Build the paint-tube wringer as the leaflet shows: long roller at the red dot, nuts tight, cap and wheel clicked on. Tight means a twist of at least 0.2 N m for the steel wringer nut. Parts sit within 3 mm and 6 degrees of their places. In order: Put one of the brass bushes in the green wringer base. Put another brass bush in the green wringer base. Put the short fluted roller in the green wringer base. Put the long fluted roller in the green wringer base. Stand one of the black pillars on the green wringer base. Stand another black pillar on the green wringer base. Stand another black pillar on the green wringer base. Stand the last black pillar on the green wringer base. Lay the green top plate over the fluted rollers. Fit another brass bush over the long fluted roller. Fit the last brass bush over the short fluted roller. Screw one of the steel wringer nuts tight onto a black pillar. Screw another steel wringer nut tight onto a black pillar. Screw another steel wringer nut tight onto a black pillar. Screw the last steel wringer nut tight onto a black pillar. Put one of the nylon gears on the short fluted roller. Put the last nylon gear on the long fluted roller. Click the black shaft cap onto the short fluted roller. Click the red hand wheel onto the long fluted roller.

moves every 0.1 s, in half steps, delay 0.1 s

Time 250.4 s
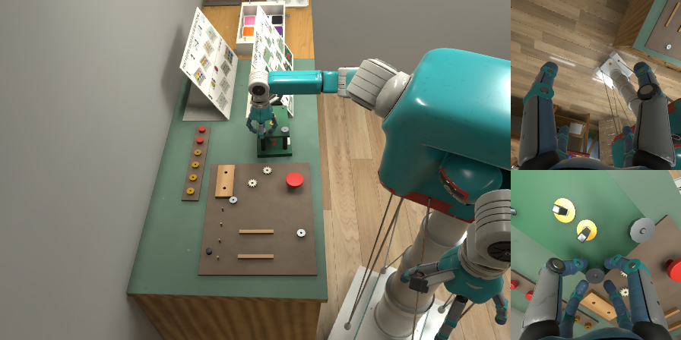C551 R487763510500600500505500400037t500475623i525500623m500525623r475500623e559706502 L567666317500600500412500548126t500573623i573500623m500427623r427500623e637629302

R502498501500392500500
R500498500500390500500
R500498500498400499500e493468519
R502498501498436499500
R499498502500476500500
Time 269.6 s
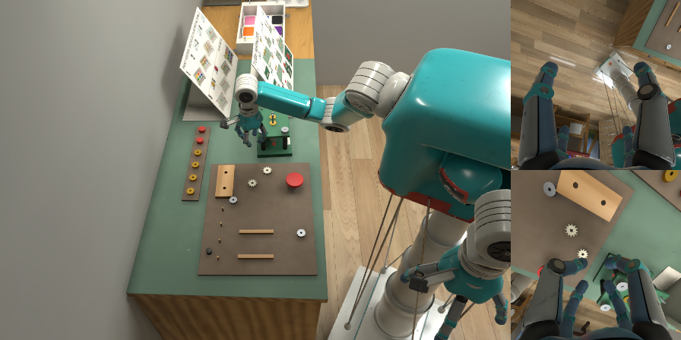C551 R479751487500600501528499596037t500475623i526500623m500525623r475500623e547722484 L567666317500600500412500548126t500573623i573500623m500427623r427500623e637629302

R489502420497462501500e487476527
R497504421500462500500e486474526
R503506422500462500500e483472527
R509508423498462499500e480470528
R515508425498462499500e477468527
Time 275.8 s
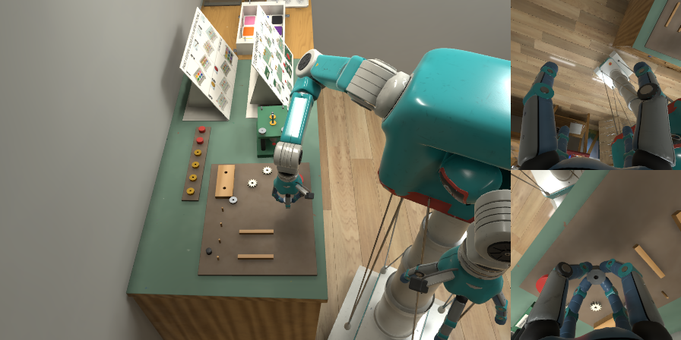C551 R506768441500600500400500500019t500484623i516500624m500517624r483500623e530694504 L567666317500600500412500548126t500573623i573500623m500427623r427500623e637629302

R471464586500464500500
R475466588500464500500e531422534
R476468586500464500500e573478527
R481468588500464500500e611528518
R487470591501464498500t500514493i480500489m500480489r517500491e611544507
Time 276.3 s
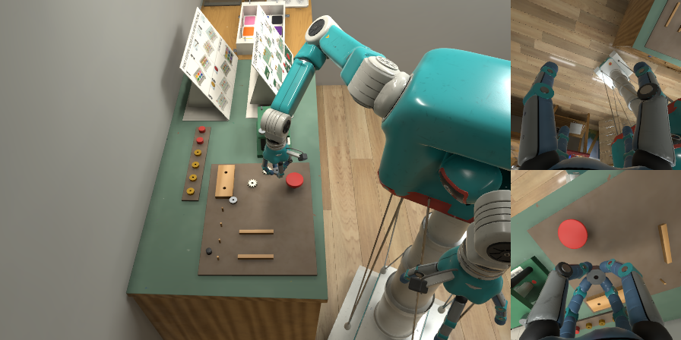C551 R499760461500600499405500470019t500484623i516500624m500517624r483500623e538674514 L567666317500600500412500548126t500573623i573500623m500427623r427500623e637629302

R490472592503462499500t500516491i478500487m500478487r520500489e594542497
R491474591502462501500t500517490i476500485m500476485r522500487e576530493
R494476590500462500500t500518490i475500485m500475485e560524490
R497476591500462500500t500515492i478500488m500478488r519500489e551518490
R500478590500462500500t500514493i481500490m500480490r517500491e539514492
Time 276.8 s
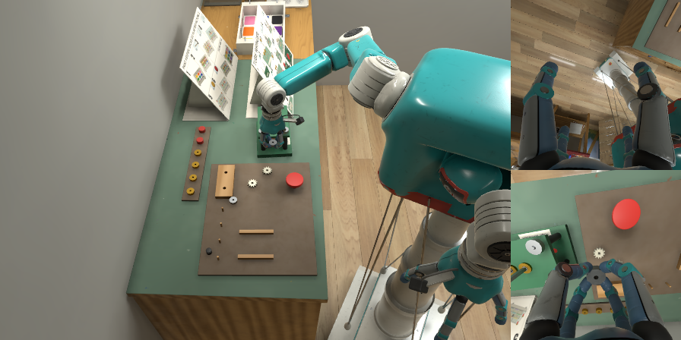C551 R496752488500600499422500437019t500484623i516500623m500517623r484500622e561683514 L567666317500600500412500548126t500573623i573500623m500427623r427500623e637629302

R505480590501462498500t500515492i478500488m500478488r519500489e528510493
R509484590501462498500t500513493i482500490m500481490r516500491e525508494
R512486589500464500500r516500492e523508493
R514486588502464501500e520516490
R515488586502462501500e513526486
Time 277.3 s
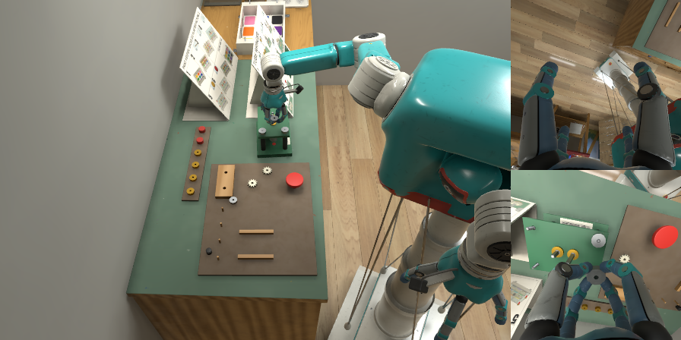C551 R498748513500600499447499415019t500484623i517500623m500517623r484500622e570686512 L567666317500600500412500548126t500573623i573500623m500427623r427500623e637629302

R520494586500462500500e509528486
R521500583500464500500t500514493i480500489m500480489r517500491e503524488
R525508580501464498500t500513494i482500491m500481490r516500492e499524488
R522516572503464499500t500515492i479500488m500479488r518500490e492524488
R519526555500468500500t500513494i482500491m500481490r516500492e491528487
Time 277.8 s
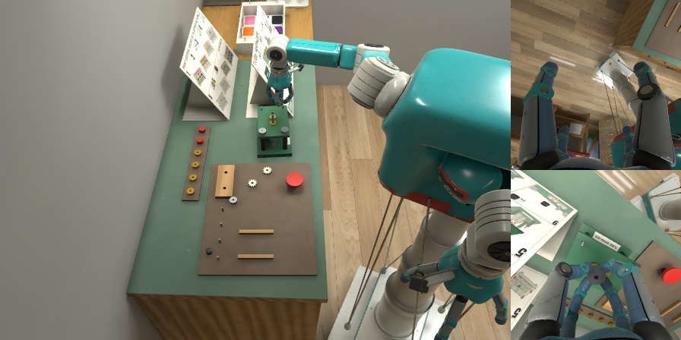C551 R504749535500600500478500402019t500484623i516500623m500517623r484500623e571692509 L567666317500600500412500548126t500573623i573500623m500427623r427500623e637629302

R514534535500474500500t500515492i479500488m500479488r518500490e489528486
R508532517500484500500t500513493i482500490m500481490r516500492e491528485
R500522504e492522488
Re493518490
R500502500
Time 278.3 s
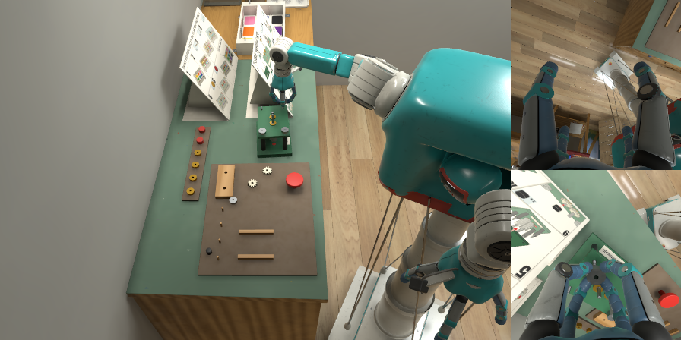C551 R507756541500600499494499400019t500484623i516500623m500517623r484500623e569699505 L567666317500600500412500548126t500573623i573500623m500427623r427500623e637629302

hold
R500498500
hold
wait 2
R499500502
R498502504
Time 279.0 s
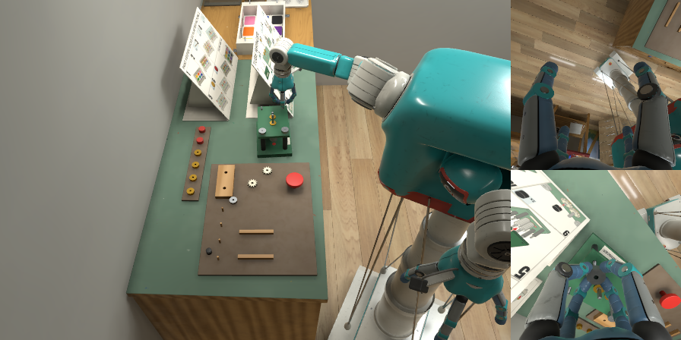C551 R506757541500600500494500400019t500484623i516500623m500517623r484500623e568700504 L567666317500600500412500548126t500573623i573500623m500427623r427500623e637629302

R498508504
R499510502
R499510502
R500506500
R502504501
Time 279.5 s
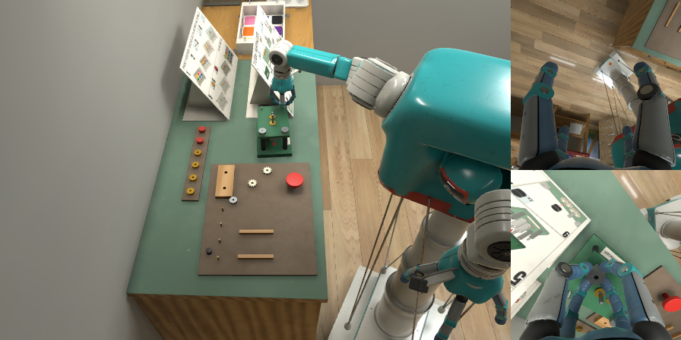C551 R506760542500600499494499400019t500484623i516500623m500517623r484500623e567701504 L567666317500600500412500548126t500573623i573500623m500427623r427500623e637629302

R502504501
hold
hold
hold
R500506500
R500512500
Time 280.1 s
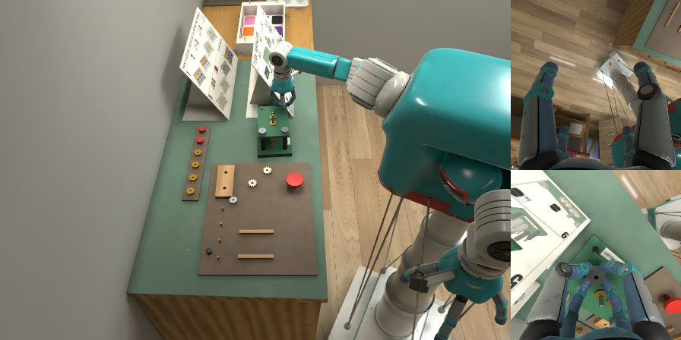C551 R506761542500600499494499400019t500484623i516500623m500517623r484500623e567701504 L567666317500600500412500548126t500573623i573500623m500427623r427500623e637629302

R500512500
R500506500
Rt500514493i480500490m501480489r517500491
Rt500515492i478500488m501478487r519500489
Rt500517490i476500486m501476485r522500487
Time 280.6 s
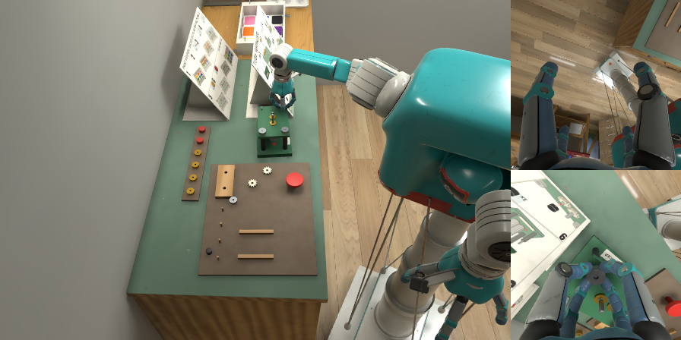C551 R506763542500600500494500400019t500484623i517500623m500517623r484500622e567702504 L567666317500600500412500548126t500573623i573500623m500427623r427500623e637629302

Rt500518490i475500485m501475485
R500502500500504500500m501475485r522500487e498508495
R500502500500522500500m501475485e495514491
R498500499500546500500
R498500499502574501500
R498502499502596501500
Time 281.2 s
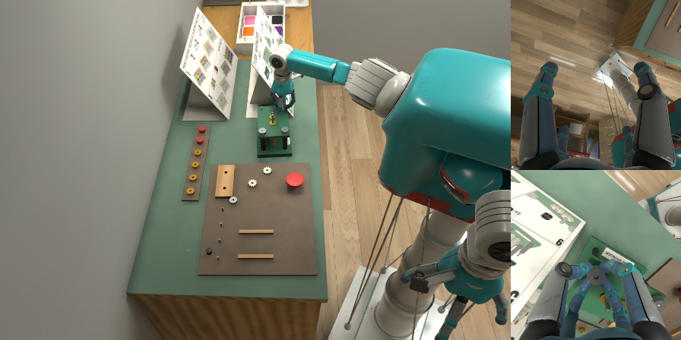C551 R506763542500600500471500404019t500484623i516500623m500516623r484500622e566704502 L568666317500600500412500548126t500573623i573500623m500427623r427500623e637629302

R498500499502606501500
R498500499499608502500e482532476
R496500498499606502500
R496500498502606501500
R496500498502606501500
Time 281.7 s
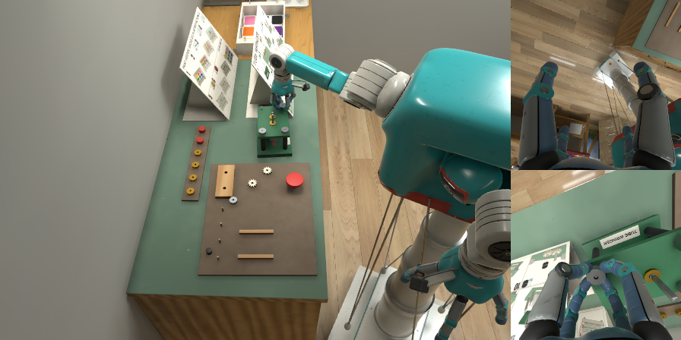C551 R506763542500600500409500460019t500484623i516500623m500516623r484500622e563710497 L568666317500600500412500548126t500573623i573500623m500427623r427500623e637629302

R495500497502606501500
R494500499499608502500e471528473
R494500499501608503500
R494500499502606501500
R494500499502606501500
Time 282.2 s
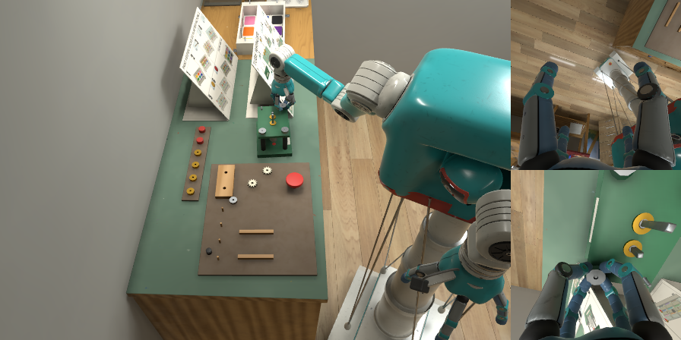C551 R507763542500600500421500561019t500484623i516500623m500516623r484500622e557717491 L568666317500600500412500548126t500573623i573500623m500427623r427500623e637629302

R493500501501606503500
R493500501501608503500
R493498501502606501500
R493498501502606501500e455514473
R495498502501606503500
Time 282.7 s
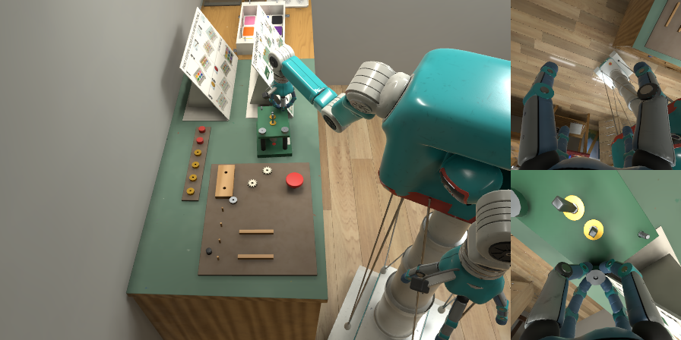C551 R506763542500600500496500600019t500484623i516500623m500516623r483500622e549722485 L568666317500600500412500548126t500573623i573500623m500427623r427500623e637629302

R495498502501606503500
R494498504502606501500
R494498504502600501500
R495498502502564501500
R495498502500524500500
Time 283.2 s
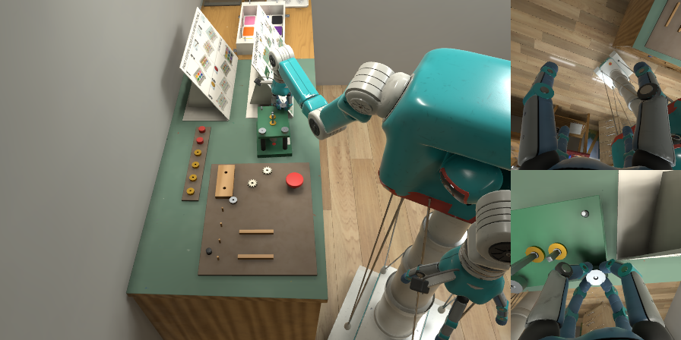C551 R506763542500600500583500556019t500484623i516500623m500517623r483500622e538724479 L568666317500600500412500548126t500573623i573500623m500427623r427500623e637629302

hold
hold
Rt500513493i482500490m501480489r518500490
R497498501502498501500t500505498i493500497m500493497r507500497
R497498501502494501500t500499500i501500500m500501500r499500500
R497498501499488502500t500498500i502500500m500502500r498500500
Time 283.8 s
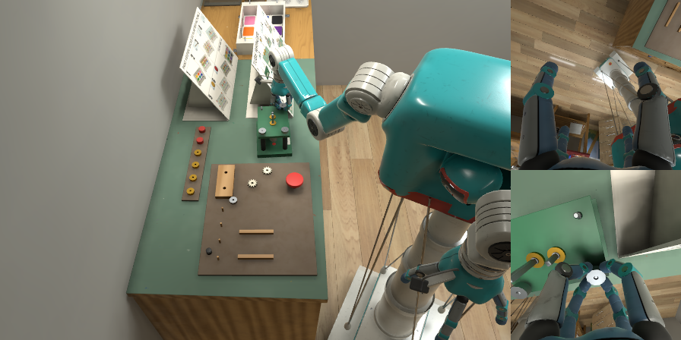C551 R506763542501600500585499553020t500484623i517500623m500518624r483500623e537724478 L568666317500600500412500548126t500573623i573500623m500427623r427500623e637629302

R499500502499474502500t500497500i503500500m500502500r497500500
R500500500500458500500t500496500i504500500m500503500r497500500
R500498500501430498500t500493500i506500500m500505499r493500500
R500498500498406499500m500505499r494500500
R502498501498394499500r497500500
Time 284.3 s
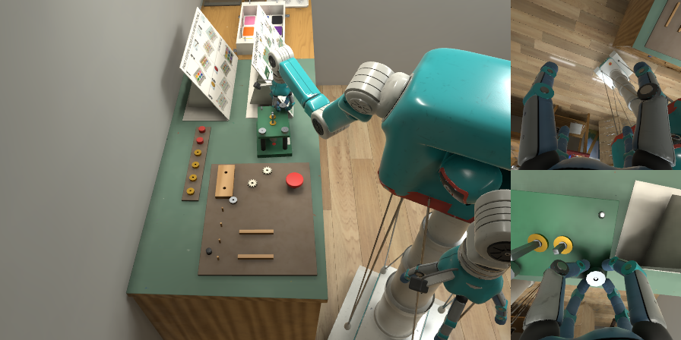C551 R506763542500600501563499578030t500479623i521500623m500522624r478500623e541724480 L567666317500600500412500548126t500573623i573500623m500427623r427500623e637629302

R502498501498392499500m500501500
R502498501498392499500r501500500
R502498501498390499500
R502498501500392500500
R500498500500392500500e528484520
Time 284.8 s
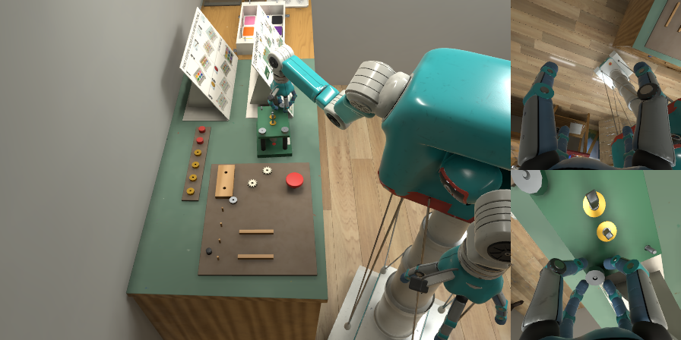C551 R506763542501600500469500595036t500475623i524500623m500525623r475500623e552720487 L567666317500600500412500548126t500573623i573500623m500427623r427500623e637629302

R500498500498392499500
R500498500498392499500
R502498501498394499500
R500498500498392499500
R500498500498392499500e519478522
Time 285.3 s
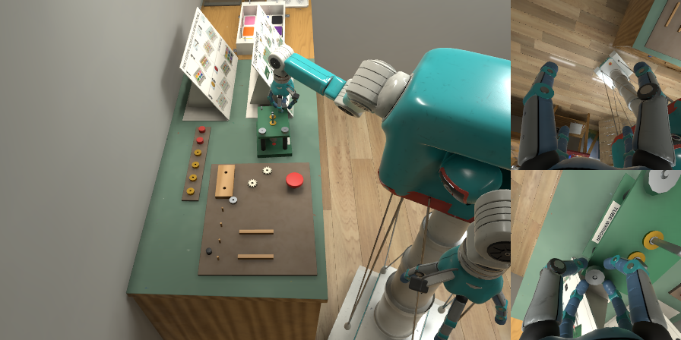C551 R506763542500600500401500516036t500475623i524500623m500525623r476500623e560715493 L567666317500600500412500548126t500573623i573500623m500427623r427500623e637629302

R500498500498392499500
R500498500498392499500
R501496503498392499500
R501498503498390499500e514476517
R500498500498392499500
